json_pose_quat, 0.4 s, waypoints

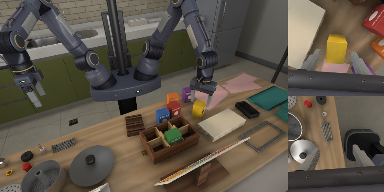R 376 -381 252, 1 0 -100, -100 -8 -1, 76. L 444 324 94, 0 1 -100, -81 -59 0, 70. Base. Camera 983 -80 599, -79 17 -58, 26 96 -7
{"right": {"position": [0.376, -0.381, 0.252], "rotation": [0.002, -0.736, 0.677, -0.001], "gripper": 0.076}, "left": {"position": [0.444, 0.324, 0.094], "rotation": [0.002, -0.892, 0.451, 0.002], "gripper": 0.070}, "base": [0.000, 0.000, 0.000]}

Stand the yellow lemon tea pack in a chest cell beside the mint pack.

{"right": {"position": [0.375, -0.381, 0.252]}, "left": {"position": [0.444, 0.325, 0.076], "rotation": [0.002, -0.893, 0.451, 0.004], "gripper": 0.030}}
